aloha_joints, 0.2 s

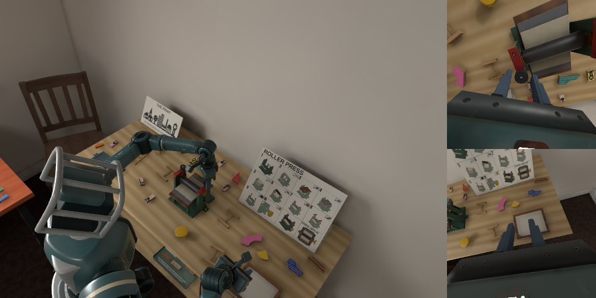R joints 90 80 -67 128 -96 69 30, 452 -273 271, 65 25 -72, 36 -93 0, 30. L joints 89 36 -78 83 -91 101 -141, 526 190 165, -1 -2 -100, 15 99 -2, 38. Torso joints 359. Base. Camera 125 -671 1298, 35 63 -69, 90 -44 5
[1.552, 0.628, -1.354, 1.453, -1.591, 1.766, -2.469, 0.35, 1.576, 1.401, -1.170, 2.234, -1.679, 1.204, 0.518, 0.27, 0.359, 0.000, 0.000, 0.000]

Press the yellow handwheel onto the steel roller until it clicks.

[1.578, 0.622, -1.344, 1.442, -1.576, 1.793, -2.461, 0.35, 1.568, 1.384, -1.176, 2.237, -1.689, 1.204, 0.459, 0.27, 0.359, 0.000, 0.000, 0.000]
